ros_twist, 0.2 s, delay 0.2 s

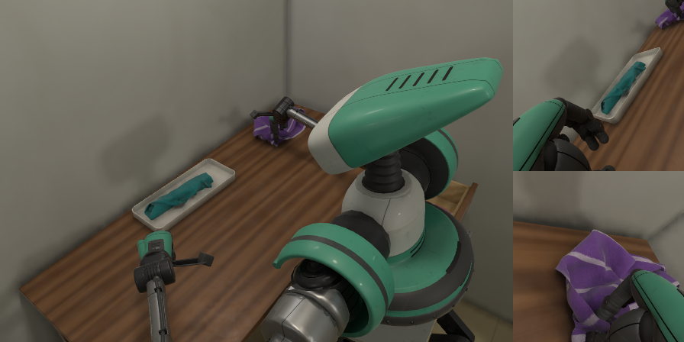R 637 -519 808, 0 -1 -100, 67 -75 1, 0, tips 13 34 125, 21 47 124, 7 49 125, -10 43 56, -22 42 51. L 470 220 937, 27 -22 -94, -71 61 -35, 25, tips 15 -27 124, 24 -67 125, 7 -67 125, -10 -41 65, -22 -39 60. Base. Camera -98 603 1708, 47 -63 -62, -82 -57 -4

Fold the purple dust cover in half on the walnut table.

right_twist: {linear: {x: 0.000, y: 0.000, z: 0.056}, angular: {x: 0.00, y: 0.00, z: 0.00}}
right_gripper: {position: 0.000}
right_thumb: {thumb_x: 0.000, thumb_y: 0.000, thumb_z: 0.000}
right_index: {index_x: 0.000, index_y: 0.000, index_z: 0.000}
right_middle: {middle_x: 0.000, middle_y: 0.000, middle_z: 0.000}
right_ring: {ring_x: 0.000, ring_y: 0.000, ring_z: 0.000}
right_little: {little_x: 0.000, little_y: 0.000, little_z: 0.000}
left_twist: {linear: {x: 0.000, y: 0.000, z: 0.000}, angular: {x: 0.00, y: 0.00, z: 0.00}}
left_gripper: {position: 0.025}
left_thumb: {thumb_x: 0.000, thumb_y: 0.000, thumb_z: 0.000}
left_index: {index_x: 0.000, index_y: 0.000, index_z: 0.000}
left_middle: {middle_x: 0.000, middle_y: 0.000, middle_z: 0.000}
left_ring: {ring_x: 0.000, ring_y: 0.000, ring_z: 0.000}
left_little: {little_x: 0.000, little_y: 0.000, little_z: 0.000}
cmd_vel: {linear: {x: 0.000, y: 0.000}, angular: {z: 0.00}}
